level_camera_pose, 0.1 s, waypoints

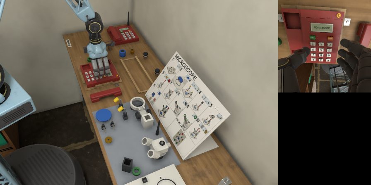R -185 842 979, 0 100 1, 39 1 -92, 78, tips 0 -52 176, 30 50 178, 0 49 178, -30 49 178. Base. Camera 933, 4 72 69, 100 -5 0
R454711495500600501539501408078t500500500i500500500m500500500r500500500 B500500500

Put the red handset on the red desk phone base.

R459708479500600501539501408054t500510500i500490500m500490500r500490500
